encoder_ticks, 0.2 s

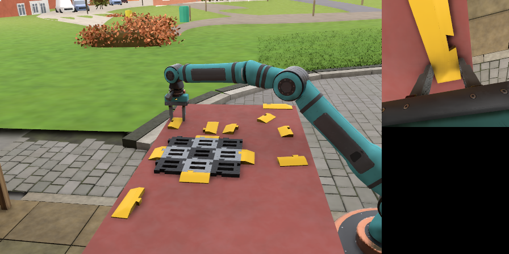R joints 16 42 54 0 84 67, 1009 -269 812, 0 0 -100, 99 11 0, 49. Base. Camera 468 1278 1407, 27 -89 -37, -96 -28 -4
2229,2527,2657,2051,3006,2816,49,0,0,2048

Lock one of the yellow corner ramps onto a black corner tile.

2228,2526,2636,2048,3028,2815,38,0,0,2048
